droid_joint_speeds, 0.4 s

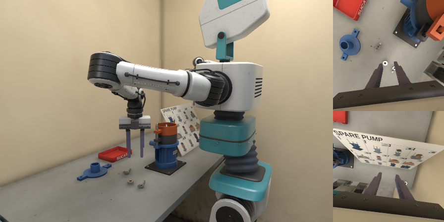R joints 145 78 -125 116 -73 102 -144, 352 -385 289, 0 0 -100, 0 -100 0, 50. L joints 107 49 -117 122 -88 72 18, 379 202 124, 1 0 -100, -78 -62 0, 41. Torso joints 395. Base. Camera -190 880 457, 51 -84 -16, -85 -52 1

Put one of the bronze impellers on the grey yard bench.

[0.00, 0.00, 0.00, 0.00, 0.00, 0.00, 0.00, 0.61, 0.35, -0.29, 0.37, -0.05, 0.55, 0.32, -0.36, 0.68, -0.001, 0.000, 0.000, 0.000]
